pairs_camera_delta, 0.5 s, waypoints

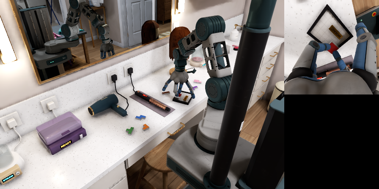R 227 -11 1324, 4 84 55, -49 49 -72, 16, tips 0 -17 157, 97 0 156, 0 17 157, -98 0 156. Base. Camera 774, -4 -84 -54

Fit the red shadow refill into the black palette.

position x=+0 y=+9 z=+4 grip=-15 thumb thumb_x=+0 thumb_y=+8 thumb_z=-3 index index_x=+0 index_y=+0 index_z=+0 middle middle_x=+0 middle_y=-13 middle_z=-6 ring ring_x=-1 ring_y=+0 ring_z=+0 | base forward=+0 left=+0 turn_left=+0.0
